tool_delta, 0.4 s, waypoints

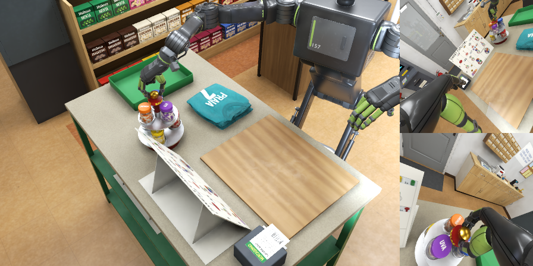R -218 890 1052, 0 100 -1, -99 0 -13, 29, tips 14 26 124, 24 70 125, 6 69 125, -10 40 63, -21 39 57. L 440 752 749, 0 100 0, 97 0 23, 96, tips 15 12 123, 21 -106 124, 4 -106 125, -13 -107 122, -28 -104 102. Base. Camera 1955, -4 73 69, 100 6 0

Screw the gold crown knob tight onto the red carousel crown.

R500502499499501426481t502514497i499494499m500494499r500500499l501500499 L500499500500500500500 B500500500
